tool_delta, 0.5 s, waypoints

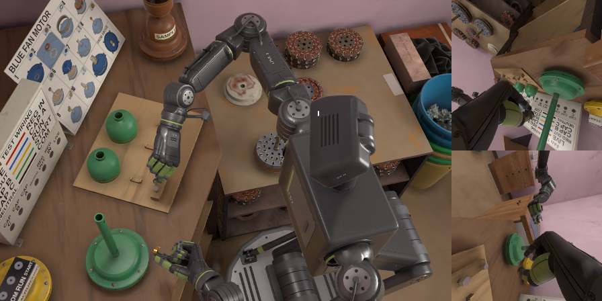R -157 1273 671, -55 78 -31, 29 -17 -94, 14, tips 15 26 124, 15 67 126, 6 43 74, -10 40 66, -22 39 59. L -130 1263 435, -95 4 32, -26 -65 -71, 0, tips 15 -39 125, 16 -54 126, 7 -43 68, -10 -42 60, -22 -40 55. Base. Camera 1433, 2 86 51, 100 -3 0

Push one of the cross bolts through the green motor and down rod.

R554465549477464452499t500500500i500500500m500500499r500500500l501500499 L500500500500500500500t501493498i500503499m500500500r500500500l500500500 B500500500
